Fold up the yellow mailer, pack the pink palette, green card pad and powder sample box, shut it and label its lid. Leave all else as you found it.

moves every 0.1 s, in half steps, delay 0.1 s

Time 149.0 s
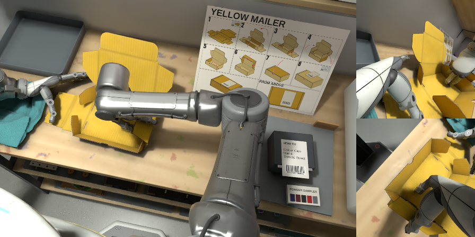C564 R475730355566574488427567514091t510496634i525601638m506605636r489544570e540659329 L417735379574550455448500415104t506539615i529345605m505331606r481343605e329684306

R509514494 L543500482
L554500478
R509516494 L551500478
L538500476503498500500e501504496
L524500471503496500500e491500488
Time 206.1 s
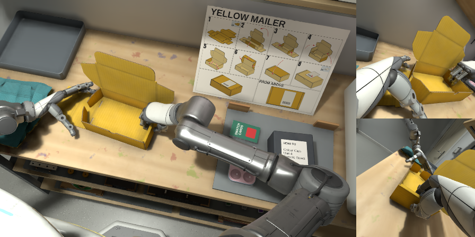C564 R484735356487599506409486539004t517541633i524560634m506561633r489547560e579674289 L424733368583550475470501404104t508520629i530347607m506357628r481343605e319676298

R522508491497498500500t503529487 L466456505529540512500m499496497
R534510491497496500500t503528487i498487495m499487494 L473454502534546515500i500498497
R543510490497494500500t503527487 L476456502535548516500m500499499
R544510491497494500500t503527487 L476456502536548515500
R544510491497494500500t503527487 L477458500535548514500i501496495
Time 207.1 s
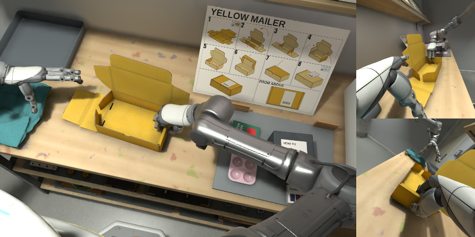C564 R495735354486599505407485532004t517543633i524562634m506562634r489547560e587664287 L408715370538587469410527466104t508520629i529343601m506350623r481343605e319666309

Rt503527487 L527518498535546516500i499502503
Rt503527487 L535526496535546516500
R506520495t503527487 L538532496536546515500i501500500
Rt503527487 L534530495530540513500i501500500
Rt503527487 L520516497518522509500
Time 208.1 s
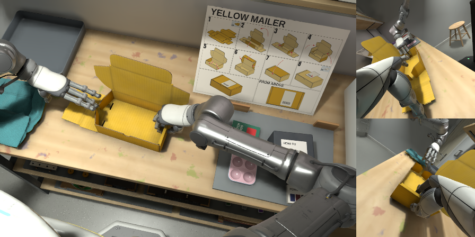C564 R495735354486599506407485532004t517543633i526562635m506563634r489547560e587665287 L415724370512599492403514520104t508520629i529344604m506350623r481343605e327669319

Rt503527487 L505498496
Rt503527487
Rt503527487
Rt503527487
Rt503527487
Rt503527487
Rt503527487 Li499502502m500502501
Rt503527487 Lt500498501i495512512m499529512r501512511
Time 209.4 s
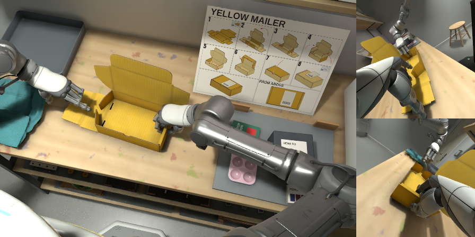C564 R495735354486599506407485532004t517543633i526562635m506563634r489547560e587665287 L416724370512599492403514520079t509511633i517382632m506450591r488453595e327669319

Rt503527487 Lm500502493
Rt503526488i497487495 Li500501500r500500496
R505518494t501513495i499494498m500494498 L501500498t501496501i500503501
R502514494495502496500t500499500i501500500m500499500 L501502498t501493501i500506501
R499508494495502494500i501500500m500501500 L501504498t501491501i499507500
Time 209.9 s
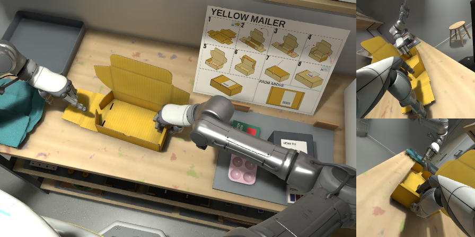C564 R495735354486599506407485532004t517543633i525562635m506563634r489547560e587665287 L416724370512599492403514520070t509509633i517392636m506453581r489457572e327669319

R496504495i500501500 L501504498t502490500i500509499
R496502495495500496500t500500499 L502502497t502491500i500509499
R498502493496500495500t500499500i499501500m500501500 L502502497t502491498i500509496
R498498493496498492500t499495500i500505500m500506500r500499501 L501502498t502491494i500510492
R498490496496496492500t498488501i500509500m500510501r500498505 L500504497t502491491i500510490
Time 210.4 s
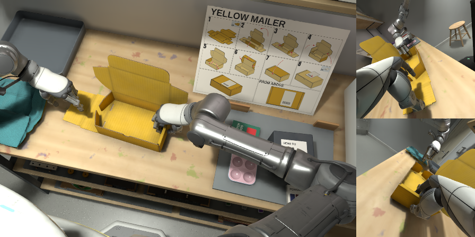C564 R495735354491600503406491533009t517539633i526565635m507565634r489547560e586665289 L416725370512599492403514520045t512492633i516409633m506453581r489457571e327670319

R498486499496494489500t498490501r500496508 L500504497t503491490i500504495
R498484499496492489500m500503501r500497508 L500504497t501496495i500504496
R497486498497494490500r500499506 L501502498t501498497i500503498
Lt500499499
Lt500498499
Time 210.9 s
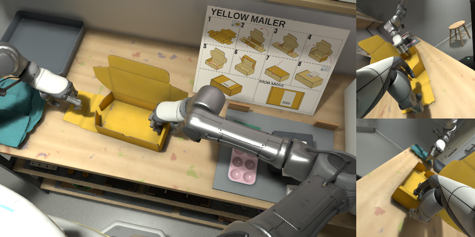C564 R494732354500600500404500528029t515529634i526573635m507573635r489543570e584661294 L416726370512599492403514520030t514482622i517418624m506453581r489457571e327670318

Rr500500501 Lt500500502i500501500
Lt500496501i501507498m500500498r500500499
Lt500499500i500501500m500500499r499500500
Lt500497499i500502500r500500499
L498498499t500500499i499496501m500500501r500500501
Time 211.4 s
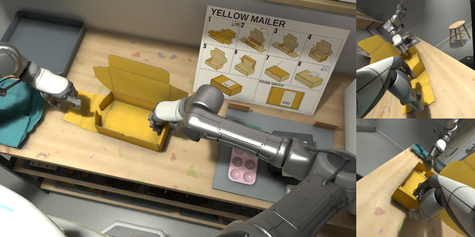C564 R494732353500600500404500528029t515528634i526573635m507573635r489543571e584661294 L416726370512599492403514520026t515479623i517422623m506453580r489457571e327670318

hold
Li500498500
L500498497
hold
Rt500501500i500499500m500498500 L500500497
R500500500t501504500i500496500m500495500 L500504500
R497502500m500495500 L499508502500502500500
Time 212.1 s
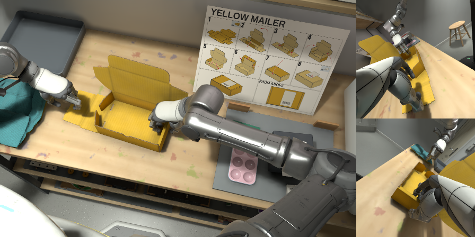C564 R494732354500600500404500528026t515530634i526572635m507571635r489543571e584661294 L416726370512599492403514520027t515479622i517419623m506453580r489457572e327670318

Rt501503500i500496500m500495500 L499510502
R498500499t500503500i500496500m500495500 L499510502
R498500499i500496501m500495500 L499510502
R498502499500498500500t500503500i500496500m500495499 L499510502500502500500
R501502498500496500500t500503501i500494500m500495500 L500510503
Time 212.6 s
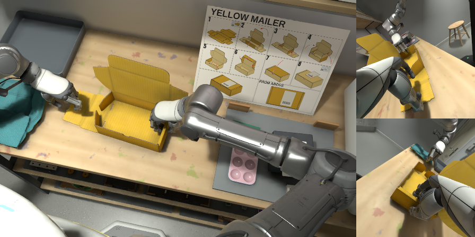C564 R493733354500600500404500528013t516535634i526565636m507563635r489543571e584662294 L415730371512599491403514521027t515479622i517419623m506453580r489457572e329672319

R504500501500494500500t500503501i500494500m500495500 L500510503
R504498501500492500500t501504500i499494500m500495500 L499510502
R504498501500492500500t500501500i499493500m500501500 L499512502500502500500
R506500499500492500500t501511497i499495498m500496498r500500499 L499512502
R506500499500494500500t503523491i498490495m499491495r500500497 L500508503
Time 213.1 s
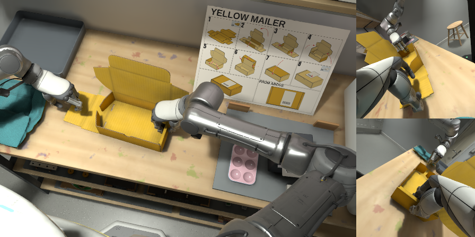C564 R494733354500600500402500521007t516536635i526559637m507559635r489543571e583660296 L415733372512599491404514523027t515479622i517419623m506453580r489457572e330673319

R503500500500496500500t504534485i496485492m499485492 L499504502
R501498498t504534484i496483492r500500497
Rt504533485m499485492r500500497
Rt504533485r500500497
Rt504533485r500500497 L501500498
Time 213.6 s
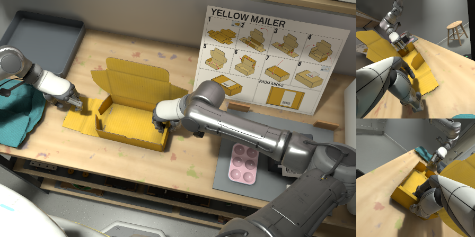C564 R495733355500600500402500520004t517539634i527559635m510558635r489543566e583659296 L415734372512599491404514523027t515479622i517419623m506453580r489457572e331673320

Rt504533485r500501497 L505510506502504501500
Rt504533485r500501497 L509520514502508501500
Rt504533484m495484491r500501497 L510524517500508500500
Rt504533484r500501498 L508524516500506500500
Rt504533484 L507522508500504500500
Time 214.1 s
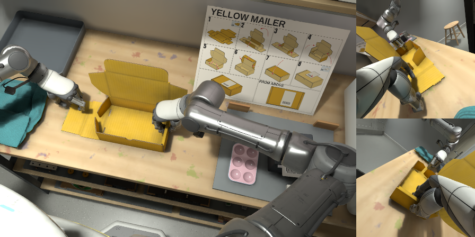C564 R495733355500600500402500520003t517539634i527558635m510558635r489545561e583659296 L416739376512599490405514527027t515479622i517419623m506453580r489457572e336676323

Rt505533485r500502499 L506520499
Rt505533485i495485493 L511510496
Rt505533485 L515502494
Rt505533485 L519500492
Rt505533485 L520500493
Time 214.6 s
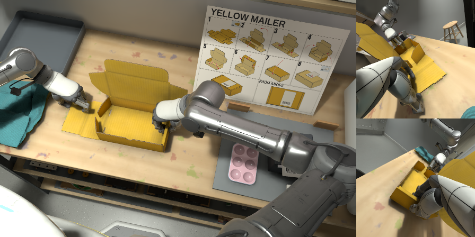C564 R495733354500600500402500520003t517539634i527558635m510558635r489547560e583659296 L419741376511599491405513528031t514483622i517419623m506453580r489457572e338678324

Rt505533485 Lt501495500
Rt505534485 Lt501492500
Rt506534485 Lt502490500
Rt506534485 Lt502489500
Rt506534484i496486494 Lt502488500
L506500495t502487500
L505498496t503486500
L505496496t503485499
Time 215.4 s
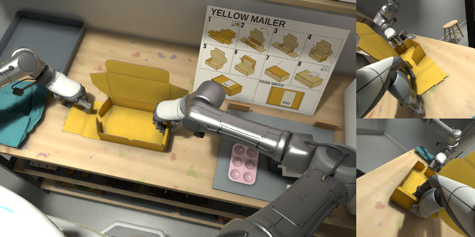C564 R496733354500600499402500520004t516538634i526558635m510557634r489547560e584659296 L420741376511599491405513528032t514484623i517419623m506453580r489457572e338678324

L506496495
L506494495t503485498
L506492495
L508490496t503484497
Rt507535484i497488495m496485491 L508490496
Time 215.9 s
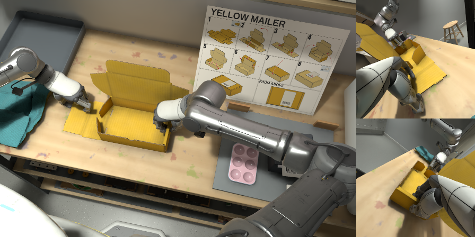C564 R496733354500600499402500520004t516537634i526557635m509557634r489547560e584659296 L420740376511599491405513528029t514482623i517419623m506453580r489457572e338677324

L508488496
L509488494t503484496
Rm500487493 L509488494
L511490496
L512490494t503485497
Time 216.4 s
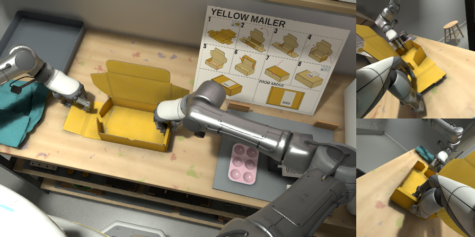C564 R496733354500600499402501520004t516537635i526557635m507557634r489547560e584659296 L420738376511599491405513528028t515480622i517419623m506453580r489457572e337676324

L512490494
Ri496489495m498486492 L513486492
L514482491t503485498
L517478490
L521478488t503485498
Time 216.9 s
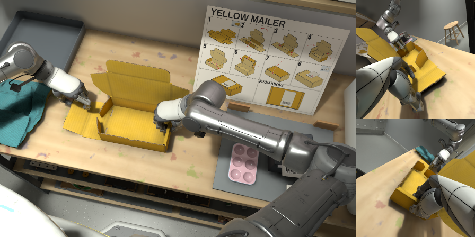C564 R496733354500600499402501520004t516537635i525557635m508557634r489547560e584659296 L421734375511599491405513528026t515479621i517419623m506453580r489457572e337675325

L526476489
L530478487
L531482486t502487499
L522488487
Rm497485491 L492494497499500494500t501495501
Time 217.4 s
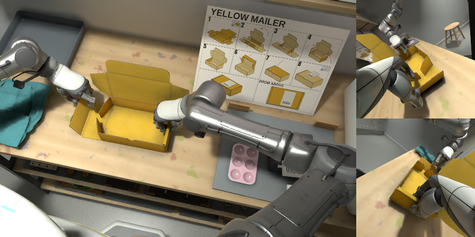C564 R496733354500600499402500520004t516538634i525557635m509557635r489547560e584659296 L427728374511599491405513528017t517469620i517419623m506453580r489457572e338674326

L463494510497500490500t500500501e483488492
L445498514497500490500t500503501
Rt506535484m501486493 L449496514497500490500t499505501
L470498507t499507501
Rt506534484i498485494m499486492 L489498502t499508500
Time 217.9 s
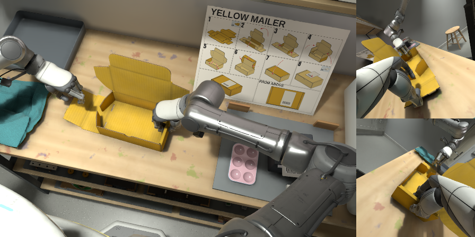C564 R495733355500600499402500520004t517539634i525559636m509558635r489547560e583659296 L417728376518598489406521528019t516471622i517419623m506453580r489457572e334672324

Rt506534484m495482489 Lt499507500
Rt506534484i497486494m497483490
Rt506534484m500486492
Rt506534484m499485491 Lt499503503i500495505m500500505
Rt506534484m501486492 Lt497512510i502484511m499497524
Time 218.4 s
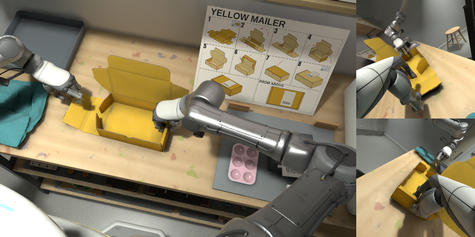C564 R495733355500600499402500520003t517539634i525559635m503557635r489547560e583659296 L417728377518598489406521528027t515479622i517419624m506453581r489457572e333672324

Rt505534484m503488494 Lt495523512i503475511m499473546
Rt505534484m499485491 Lt495525507i505479506m500448545
Rt505534484m496483490 Li507487500m501440526
Rt505533484m498484491 Lt499509498m501465506
Rt505534485m501486493 Lm501483500
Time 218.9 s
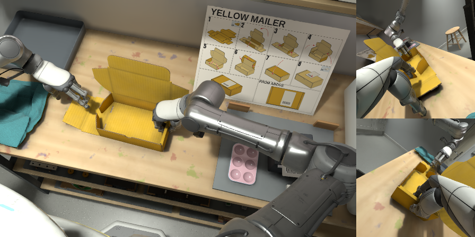C564 R495733355500600499402500520004t517539634i525559636m505558635r489547560e583659296 L417728377518598489406521528098t509507634i524390636m506397636r489457572e333672324

Rt505533484m498484491
Rt505534484m495482489 L504502498502500501500t500498501i501500500m500499501
Rt505534484 L517512490510500507500t500498501m500501500
Rt505534484m496483490 L528524486515498514500
Rt505534484 L525536486512498511500
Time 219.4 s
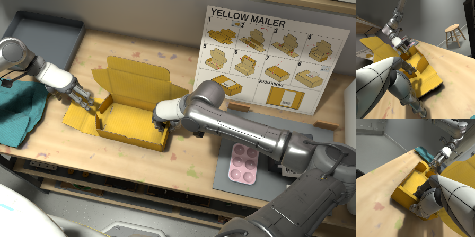C564 R495733355500600499402500520004t517539634i525559635m508558635r489547560e583659296 L419730376515599493406516529102t509508634i526391636m507389635r489457572e334672324

Rt505533484m498484491 L519538492
Rt505533484 L522524491501500498500
Rt505533484 L527506490501500496500
Rt505533484m499485491 L524490491
Rt504533484 L520482490502500501500i500498499
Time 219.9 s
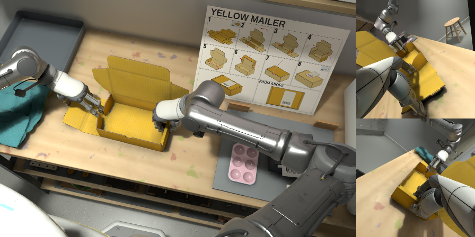C564 R495733355500600499402500520003t517539634i525559635m506558635r489547560e583659296 L425736374513599496405514529101t509508634i526392636m507389635r489457572e337677323

Rt504533484m498483490 L520480490502500504500
Rt504534484i498487494m495482489 L520482493501500506500
Rt504534484m497483490 L514488495
Rt504534485m499485492 Lt500497501
Rt504533484i497488495
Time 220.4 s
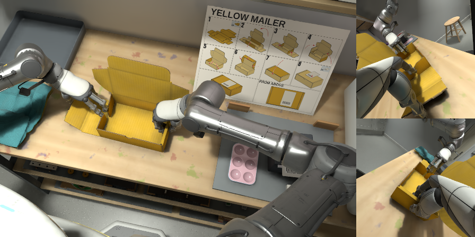C564 R495733355500600499402500520003t517539634i527559635m506558635r489547560e583659296 L429732373510599497405510528103t509511633i525395637m507389635r489457572e338676325

Rt504533484 Lt501496501
Rt504534484 Lt500497501i500493498
Rt504534484 L502500497t500490503i500498500m500505501r500500499
Rt504533484 L506498489502494501500t500474504i500507501m500513500r500500497
Rt504533484 L510496483502492504500t501456503i499518504m500521500
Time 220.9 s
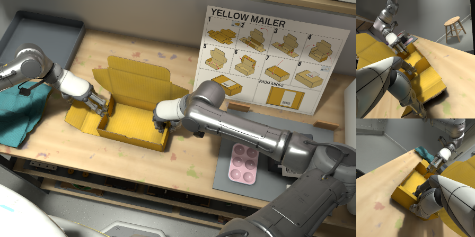C564 R495733355500600499402500520004t517539634i527559635m505558635r489547560e583659296 L429732373510599497405510528099t509508634i525392636m507393636r489457571e338676325

Rt504533484 L513496482500494503500t501454500i499519503m500520499r500500497
Rt504534484 L514500488t500468497i499512501m500515498r500500497
Rt504533485 L512502494t502469487i499528493m500521496r500500497
Rt504534484m500486492 L514502495t503472485i500526491m499524494r500500497
Rt504534484 L512504494t502477490i500522493m499523497r500499497
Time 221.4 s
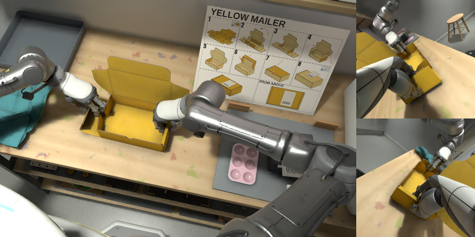C564 R495733355500600499402500520004t517538634i526558635m506557635r489547560e584659296 L432732371508600498403508525011t517459632i524433634m506431631r489457566e338677324

Rt504534484 L512502494t500491498i501505500m500511501r500499497
Rt504534485m499486492 L513502492t499497500i501497502m501500503r500499497
Rt503534485 L512500494t500497499i501495502r500499497
Rt503534485m501487493 L511498496500500503500t500497499i500496501m500496501
Rt503534485m503489495 L508496496502500507500t500497499m500497501r500499500
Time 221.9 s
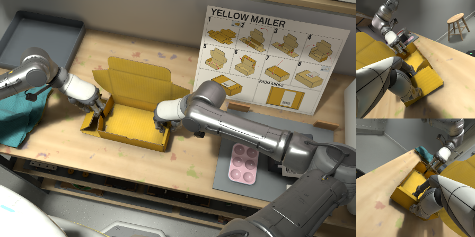C564 R495733354500600499402500520004t516538634i526558635m504557634r489547560e584659296 L434732370507600498403507524013t516465634i525433635m507438633r489455561e340678325

Rt503534484m502488493 L511490496503500510500t500498499m500497501r500500502
Rt503534484m499485491 L512488494505500514500t500499500m500498501r500500503
Rt503534484 L514486495506500519500t500499500r500501504
Rt503534484m500485492 L512486494506500525500t500499500m500499501r500501504
Rt503534484m502487493 L514486495508500529500m500499501r500501503
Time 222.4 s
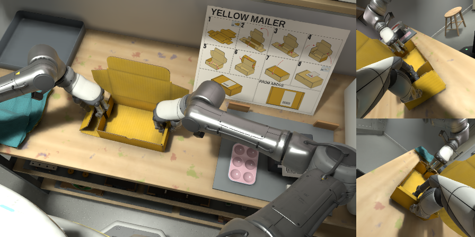C564 R495733355500600500402500520003t517538634i527558635m502557634r489547560e583659296 L436730369492600502403492524018t515468634i525433635m507435634r489456565e343676330

Rt503534484m504488494 L511486496508500529500i501499501r500501503
R498498499t502534484 L511486496508500526500t500498500
Rt502533485m501486493 L509488494505500524500m500499500
Rt502533485i496487495m499484491 L511486496504500521500r500500501
Rt502533485m500485492 L511484496
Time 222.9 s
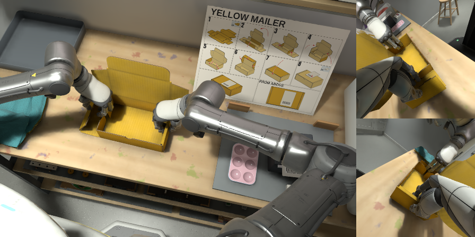C564 R495733355500600500402500520004t517539634i527559635m504558635r489547560e583659296 L437727369472596506407471523019t515469635i526432636m507435635r489457568e349673336

Rt502533485m503487493 L522472491499500492500r500500501
Rt502533485m502486492 L532462487495500474500
Rt501533485i497486494m498484491 L541460486492500464500t500500499i500499500m500497501r500500502
Rt501533485 L544466485490500463500t499504500i500495500m500493501
Rt501533485i497487494m495483490 L537478488492500471500t499508500i500492500m500490500
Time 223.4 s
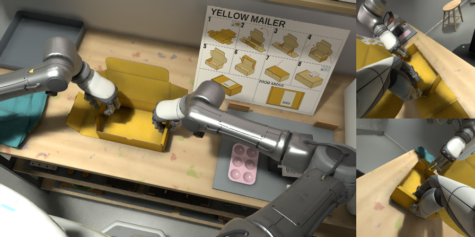C564 R495733355500600500402500520003t517539634i527558635m510558635r489547560e583659296 L447719366490599503404490524022t515468634i526430636m507431636r489457571e350674336

Rt502533485i496488495 L519490494496500485500t498510500i500490500m500490500
Rt502533485i496489495 Lm500493500
Rt502533485 Lm500496500
Rt502533485i497488495 L500498497
Rt502533485 L504496498498500496500t500501500
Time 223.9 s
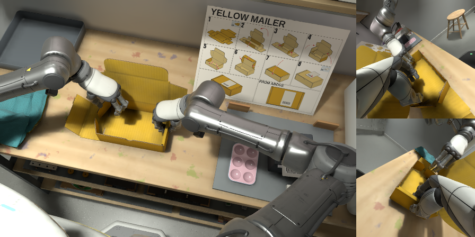C564 R495733355500600500402500520004t517539634i526558635m509558635r489547560e583659296 L450718365497600501403497524042t514478634i526420636m507420636r489456571e350676335

R498496499t502533485 L516494499496500485500
R499494502501498498500t502533485 L527494498494500475500
Rt502533485 L529500494493500470500
Rt502533485 L526504492493500470500
Rt502533485 L515502494
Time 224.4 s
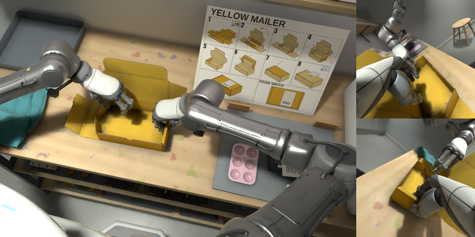C564 R495732355500600500402500519004t517539634i526559635m509558635r489547560e583659297 L457718365517598496405518524042t514479634i526420636m507420636r489456571e350681331

Rt502533485 L505500496498498493500
R500498497t502533485
Rt502533485m497482489
Rt501521492i499493497m497489494 L484494501t500502500i500497500m500498500
Rt500504499i500499499m500498499 L453482510t499506500i500494500m500494500
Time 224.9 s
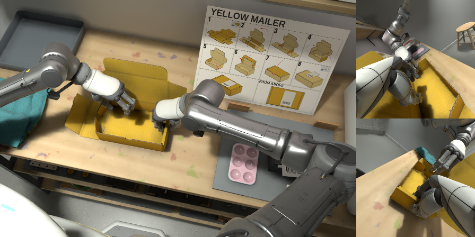C564 R495732355500600500402500519004t517539634i526559635m506558635r489547560e583659297 L457717365520598495405521523043t514479634i526419636m507419636r489456571e350681330

Rt500499500i499500500m502501500 L422476517501500498500t499509500i500491500m500491500
Ri499500500m502501500 L402482521501500496500t499509500i500492500m500492500
Rt500500499i500501500m501501500 L394494521498502493500
R500496497t500500499m501501500 L393502522496502495500
R500486497t500497500i500504500m501504500 L402512524498500496500
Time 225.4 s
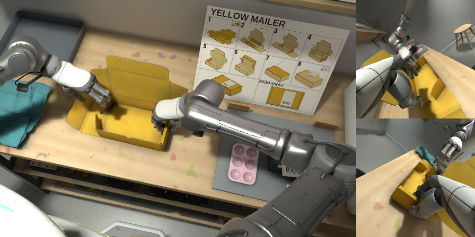C564 R495732355500600500402500519009t516536634i526561635m509561635r489547560e583659297 L433714370524597494406525524064t512489634i526409636m507409636r489456571e334674323

R501458498t499494500i500508500m500510500r500498504 L417530520
R496438499t499492500i500510500m499511500r500497507 L436544515
R483438502500502500500t499496500i500507500m498507500r500497507 L462548507
R465456506500504500500r500499506 L483540502
R439478514499506502500r500500504 L496522499
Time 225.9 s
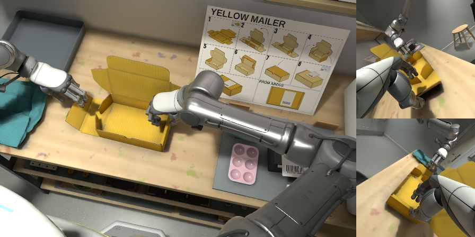C564 R491720356500600500402500520027t515529634i526572635m507572635r489543568e584654299 L419724374525597494406526523064t512490634i526409636m507409636r489456571e330674318

R431502516500506500500
R446532512500506500500 L501498498500500500500
R469558504r500500501
R487574500
R497574498
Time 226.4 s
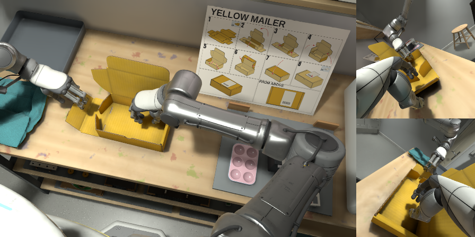C564 R479730359500600499403500524027t515529634i526572635m507572635r489544571e574664305 L418725374525597494406526523064t512490634i526409636m507409636r489456571e330675317

R500556497
R500538497
R501528498
R502524497
Rt500501500
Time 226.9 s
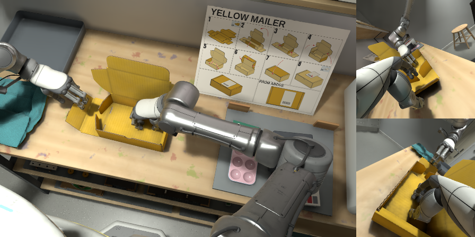C564 R479739359500600500403500524027t515529634i526571635m507572635r489544571e572669303 L418725374525597494406526523064t512490634i526409636m507409636r489456571e330675317

Rt500502500i500499500m500499500
Rt500507499i500497499m500497499r500500498
Rt501512497i499494499m500494498r500500497
Rt501514497r500500497
Rt501512497r500500497 L501500498
